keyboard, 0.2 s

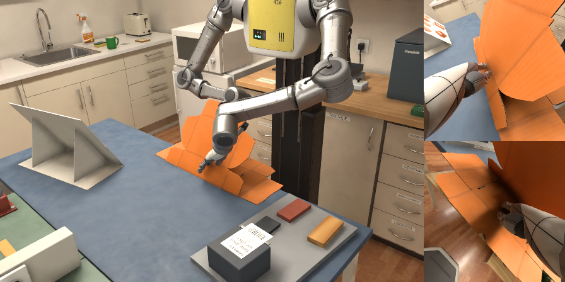R 40 747 1359, 7 99 14, -47 16 -87, 41, tips 30 104 101, 29 155 105, 4 168 108, -19 157 105. L 20 697 1127, 36 93 7, 71 -22 -67, 40, tips 30 -104 102, 26 -153 107, 5 -166 110, -19 -156 106. Base. Camera 1592, -3 45 89, 100 6 0

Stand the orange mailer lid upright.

R> x15 middle 1 -3 1 L> d10 r5 w10 k3 q1 l5 thumb 0 -1 -1 index 0 0 -1
